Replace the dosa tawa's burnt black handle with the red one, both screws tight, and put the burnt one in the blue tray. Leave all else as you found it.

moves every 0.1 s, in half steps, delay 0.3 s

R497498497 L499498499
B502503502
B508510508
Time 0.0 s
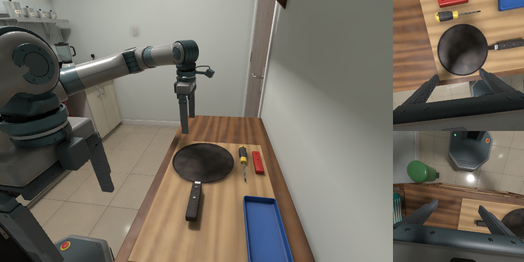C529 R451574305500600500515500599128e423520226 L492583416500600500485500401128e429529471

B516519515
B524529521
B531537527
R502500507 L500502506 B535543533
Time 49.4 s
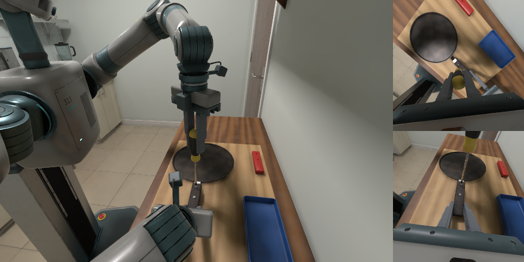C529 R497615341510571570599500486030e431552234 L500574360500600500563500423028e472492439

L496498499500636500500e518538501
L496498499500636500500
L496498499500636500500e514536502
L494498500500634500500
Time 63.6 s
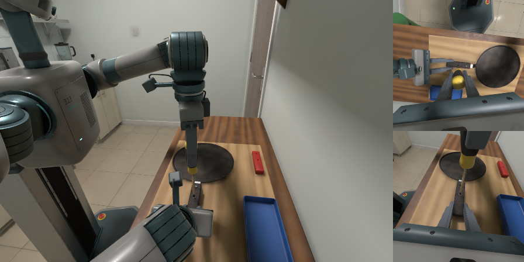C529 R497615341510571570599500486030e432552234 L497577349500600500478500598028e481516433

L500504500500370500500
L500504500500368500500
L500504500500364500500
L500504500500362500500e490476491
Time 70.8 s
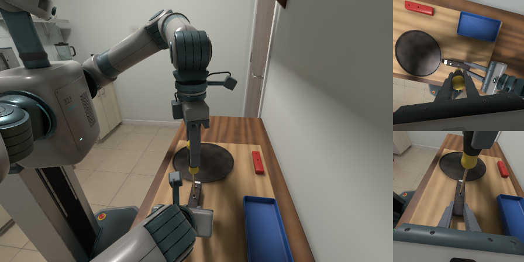C529 R497615341510571570599500486030e431552234 L499576349500600500532500405028e474499430

L497504503500454500500
hold
hold
hold
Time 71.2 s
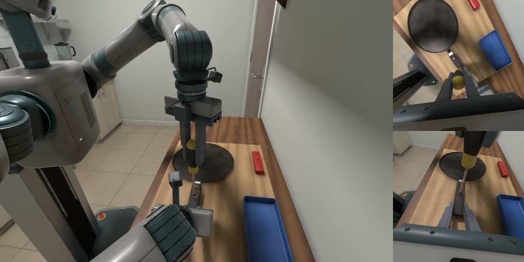C529 R497615341510571570599500486030e432552234 L499576350499600500585501447028e470493428

L497496500
L497488500501506499500
L497486500501546499500e504510498
L497490500499590499500e514524505
L499496501500622500500e523538507
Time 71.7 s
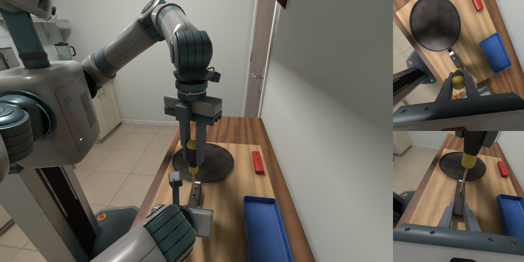C529 R497615341510571570599500486030e432552234 L499576350499600500586501449028e470492428

L500498500500632500500
L499496499500634500500e524544503
L496498499500634500500
L496498499500634500500e517538499
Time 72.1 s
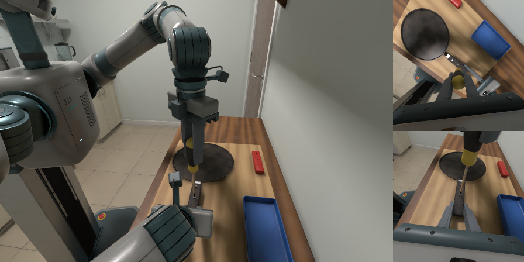C529 R497615341510571570599500486030e431552234 L498575349500600500556500417028e472495430

L496498499500636500500
L496498499500636500500e513534501
L494498500500636500500
L494498500500634500500
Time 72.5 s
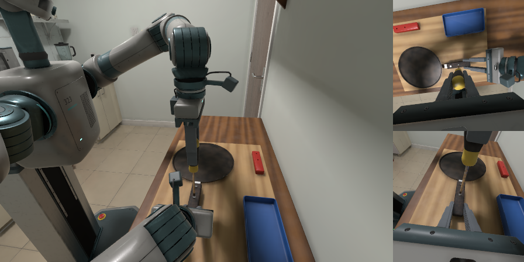C529 R497615341510571570599500486030e431552234 L499575349500600500476500403028e476502431

L493498502500634500500e511532499
L494498503500634500500
L494498503500636500500
L494498503500636500500e508528497
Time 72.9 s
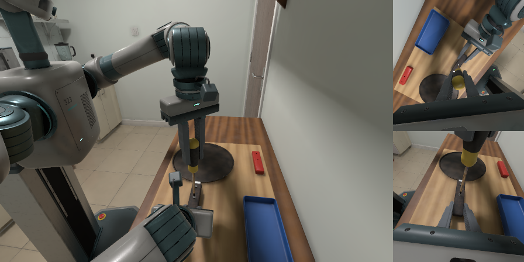C529 R497615341510571570599500486030e431552234 L498575348500600500412500453028e478508432

L494498503499636499500
L496498504499634499500
L496498504500634500500e506522497
L497498506500634500500
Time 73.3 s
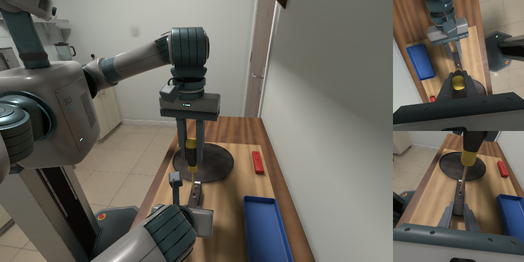C529 R497615341510571570599500486030e431552234 L498575349500600500406500534028e480514432

L496498504500636500500
L496498504499636499500e507524495
L499498504500636500500
L499496504500636500500e503518497
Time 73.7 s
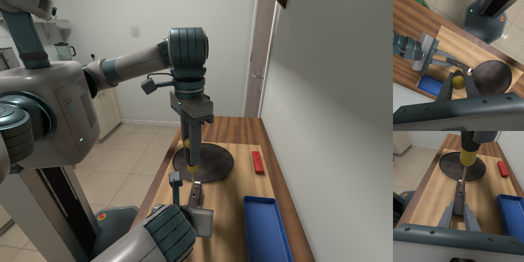C529 R497615341510571570599500486030e431552234 L497575349500600500462500592028e481517432

L500500506500628500500
L499506504500588500500
L499512501500536500500
L497510500500466500500e500502497
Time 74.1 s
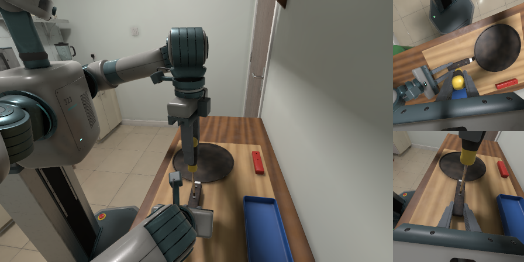C529 R497615341510571570599500486030e431552234 L497575350500600500543500590028e482521432

L496506502500412500500e499492499
L496506502500378500500
L496504499500366500500
L496504499500364500500e496484496
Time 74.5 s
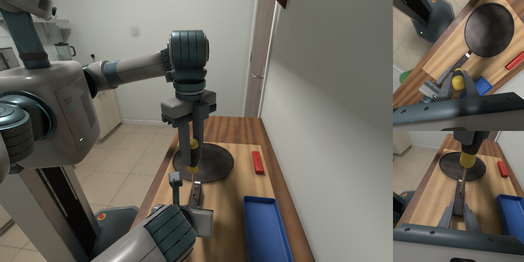C529 R497615341510571570599500486030e431552234 L498576350500600500569500573028e483523432

L497504497500364500500
L499504499500364500500
L499504499500362500500e494484495
L499504499500362500500
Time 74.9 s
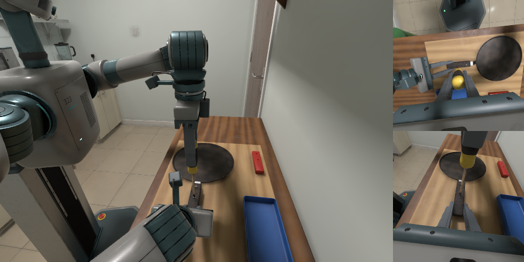C529 R497615341510571570599500486030e432552234 L497576349500600500499500600028e482521433

L499504499500362500500e491476492
L500504500500364500500
L500504500500364500500
L500504500500362500500e491476492
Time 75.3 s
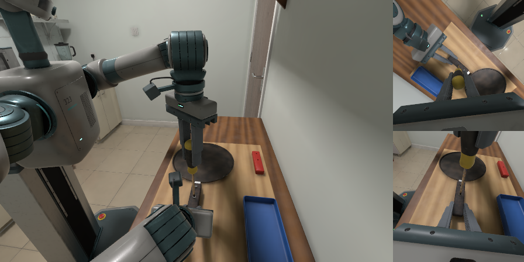C529 R497615341510570570599500486030e431552234 L497576349500600500425500566028e481517433

L501504501500362500500
L501504501500362500500
L500504503500364500500e488472492
L500504503500364500500
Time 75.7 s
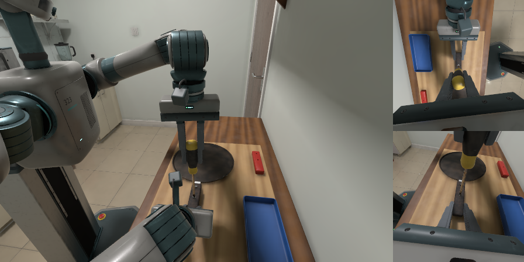C529 R497615341510571570599500486030e431552234 L498576349500600500401500489028e480512432

L500504503500362500500
L499504504500362500500e485470489
L499504504500362500500
L497504503501364499500
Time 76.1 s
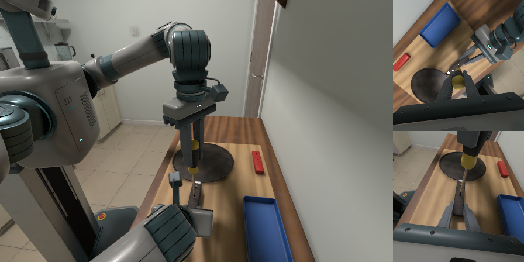C529 R497615341510571570599500486030e431552234 L498576349500600500442500419028e478507432

L497504503501364499500e481468488
L496504504500364500500
L497504506500370500500e478464488
L496504504500408500500
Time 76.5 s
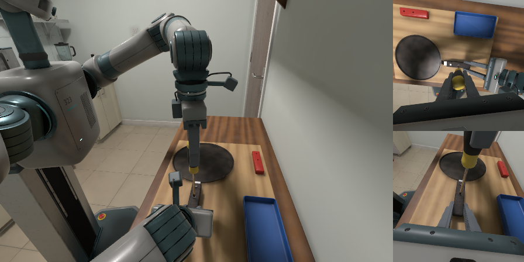C529 R497615341510571570599500486030e431552234 L499576349500600500522500402028e475501431

hold
hold
hold
L499504501500498500500
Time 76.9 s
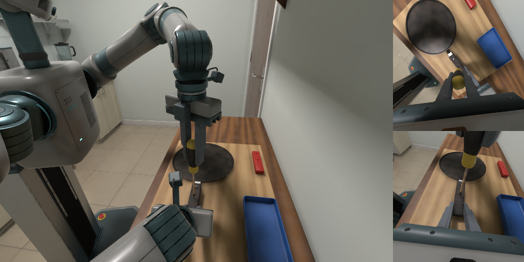C529 R497615341510571570599500486030e432552234 L499576350499600500583501444028e471494429

L499502501
L497496503
L497488503499506499500
L499486501499546499500
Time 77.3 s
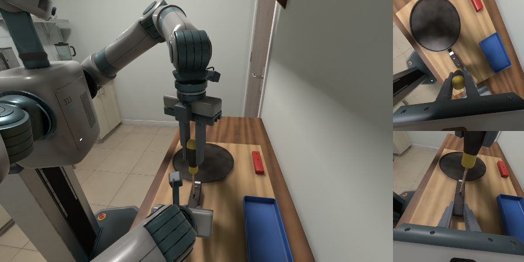C529 R497615341510571570599500486030e432552234 L498576350499600500586501449028e471494429

L497488500500590500500
L499496499500622500500e521540500
L499498499500632500500
L499498499500634500500
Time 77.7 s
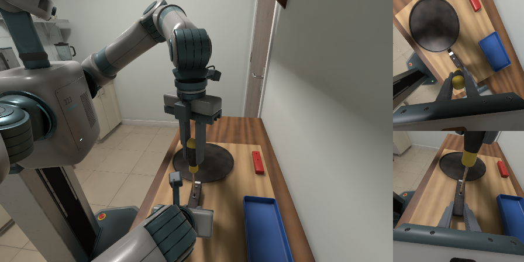C529 R497615341510570570599500486030e431552234 L499575350500600500582500442028e471494430

L496498499500634500500e518538501
L496498499500634500500
L496498499500636500500
L494498500500636500500e513534498
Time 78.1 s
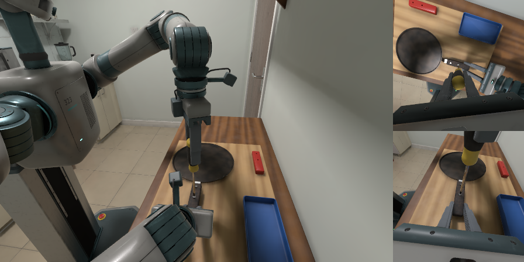C529 R497615341510570570599500486030e431552234 L499575349500600500518500402028e475501431

L496498502500636500500
L494498500499634499500
L494500500499634499500e511532497
L496498502499634499500
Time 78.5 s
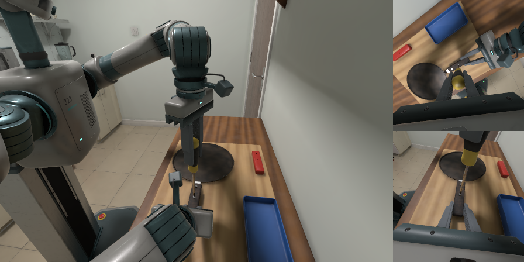C529 R497615341510571570599500486030e431552234 L498575349500600500439500421028e478507431

L494498503500636500500e507526495
L493498505500636500500
L494498503501636499500
L496498504499634499500e507524498
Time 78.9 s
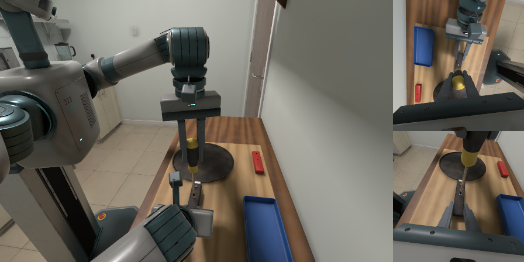C529 R497615341510571570599500486030e431552234 L498575348500600500400500492028e480512432

L496498504500634500500
L496498504500634500500
L496498504500636500500e504520498
L497498506499636499500
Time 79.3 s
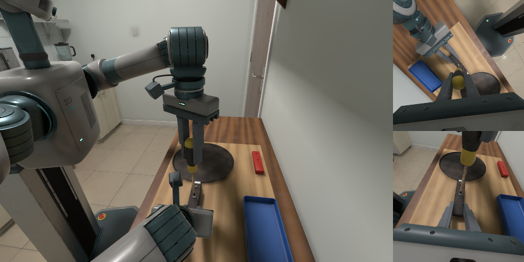C529 R497615341510571570599500486030e431552234 L497575349500600500428500569028e481517432

L499496504499636499500
L500498506500636500500e504522496
L499500504500628500500
L500506503500588500500
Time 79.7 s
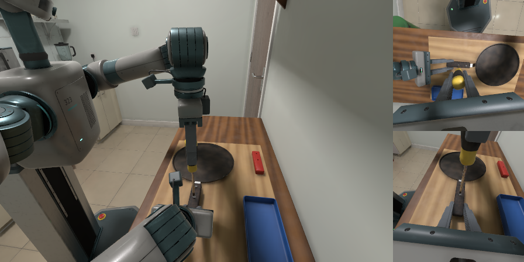C529 R497615341510571570599500486030e431552234 L497575349500600500503500600028e482520432

L499512501500536500500
L496510502500466500500e500502497
L496506502500412500500e499494499
L494506500500378500500
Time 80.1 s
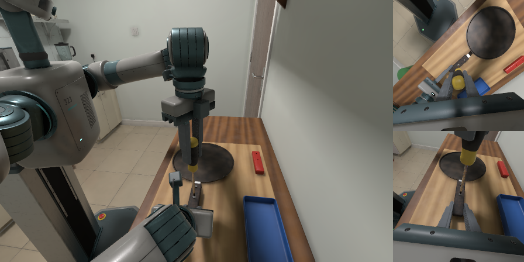C529 R497615341510570570599500486030e431552234 L498575350500600500571500571028e483524432

L496504499500366500500e496486499
L497504497500364500500
L499504499500364500500
L499504499500364500500e495484493
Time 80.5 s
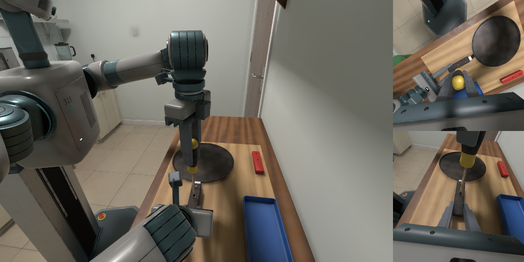C529 R497615341510571570599500486030e431552234 L497576350500600500539500592028e483523433

L499504499500362500500
L499504499500362500500e493476493
L499504499500362500500
L500504500500364500500
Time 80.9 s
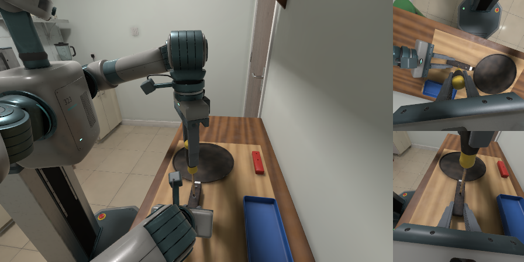C529 R497615341510571570599500486030e431552234 L497576349500600500459500591028e482520432

L500504500500364500500e493480493
L500504500500362500500
L501504501500362500500
L501504501500362500500e491478492
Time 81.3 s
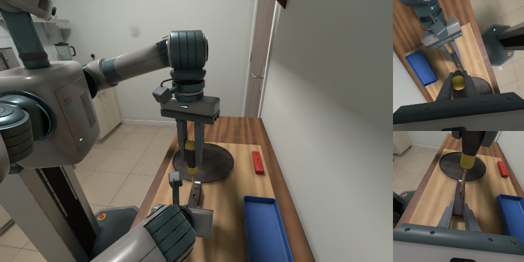C529 R497615341510570570599500486030e431552234 L498576349500600500405500530028e481515432

L500504503500364500500
L500504503500364500500e488472495
L500504503501364499500
L499504504500362500500
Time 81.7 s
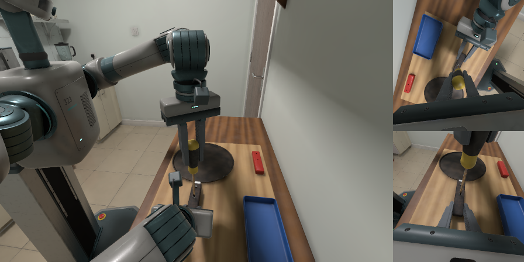C529 R497615341510571570599500486030e431552234 L498576349500600500414500449028e479511432

L499504504500362500500e485470492
L499504504500362500500
L497504506500362500500
L496504504501362499500e481466488
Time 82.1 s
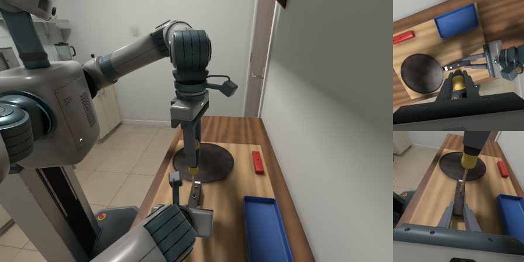C529 R497615341510571570599500486030e432552234 L499576349500600500480500402028e477506431

L496504504501370499500
L497504503500410500500
L497504503500454500500
hold
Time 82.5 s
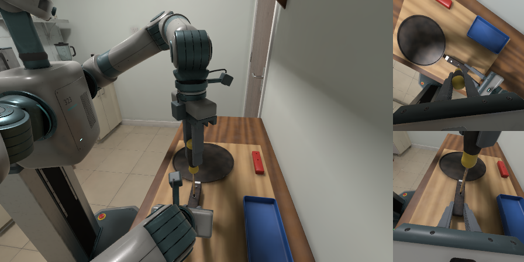C529 R497615341510571570599500486030e431552234 L499576350499600500560500420028e474499431

hold
hold
L497496503
L497488503500506500500
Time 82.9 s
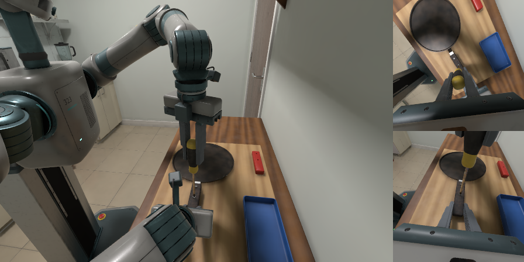C529 R497615341510571570599500486030e432552234 L498576350499600500586501449028e472496430

L499486501500546500500e503508497
L499488499499590499500e511522499
L499494499499622499500e518534501
L499498499500632500500
L497498500500634500500e520540499
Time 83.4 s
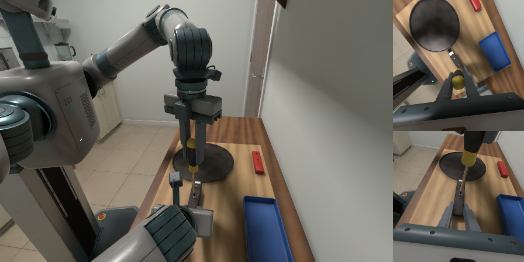C529 R497615341510570570599500486030e431552234 L499575350499600500582501442028e472496430

L496500499500634500500
L496498499500634500500
L496498499500636500500e513534495
L496498499499636499500
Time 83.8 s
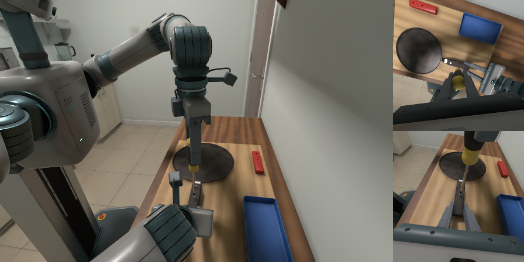C529 R497615341510571570599500486030e431552234 L499575349500600500518500402028e476502431

L494498500499636499500
L494498503500634500500e510532498
L496498502501634499500
L496498502501634499500e507528495
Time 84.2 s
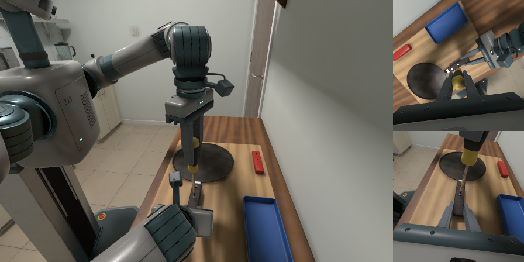C529 R497615341510571570599500486030e431552234 L498575349500600500439500421028e478508432

L493498502500636500500
L494498503500636500500e506522500
L494498503500636500500
L496498504499634499500
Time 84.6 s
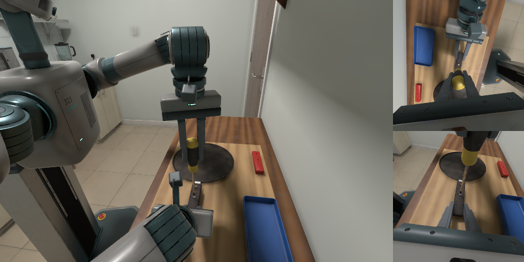C529 R497615341510571570599500486030e431552234 L498575348500600500400500492028e480513432

L496498504500634500500e506524500
L497498506500636500500
L497498506500636500500
L496498504500636500500e504522498
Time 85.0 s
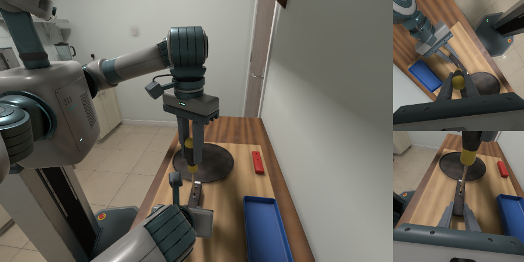C529 R497615341510571570599500486030e431552234 L497575349500600500428500569028e481517432

L499498504500634500500
L499498504500634500500e501512499
L500498503500628500500
L499506504500590500500e501510499
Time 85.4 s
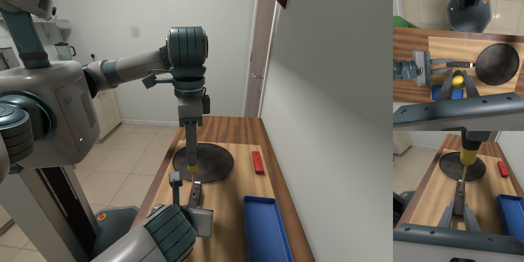C529 R497615341510571570599500486030e431552234 L497575349500600500503500600028e482521432

L497512503499538501500e500498500
L496512502499468501500e496478504
L496506502500414500500e493472502
L496506499500380500500
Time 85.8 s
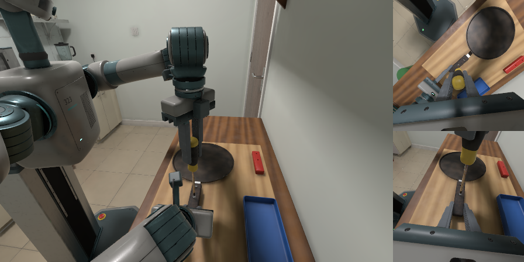C529 R497615341510570570599500486030e431552234 L498575350500600500571500571028e483523432

L496504499500368500500
L497504497500366500500e494482495
L497504497500366500500
L499504499500366500500e493478493
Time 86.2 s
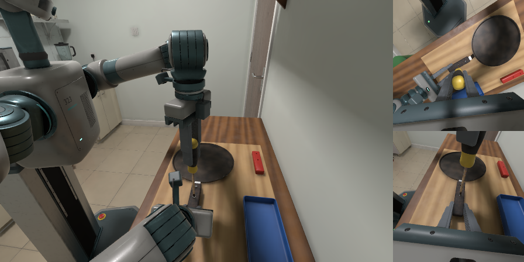C529 R497615341510571570599500486030e431552234 L497576350500600500540501591028e482519433

L499504499500366500500
L499504499500368500500e491478492
L499504499500370500500e494486492
L500504500500368500500
